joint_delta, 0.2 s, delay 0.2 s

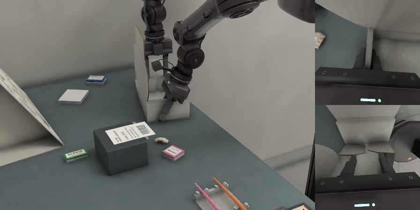R joints 83 45 -105 89 -67 -2 39, 489 -220 78, 0 7 -100, -100 -10 0, 53. L joints 80 2 -120 80 -55 -32 -9, 503 -18 21, 45 4 -89, 5 -100 -1, 13. Torso joints 795. Base. Camera 650 1084 614, -11 -89 -45, -99 14 -3

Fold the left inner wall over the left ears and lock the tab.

R492500497497510498498499 L500497485510515455512499 T498 B500500500
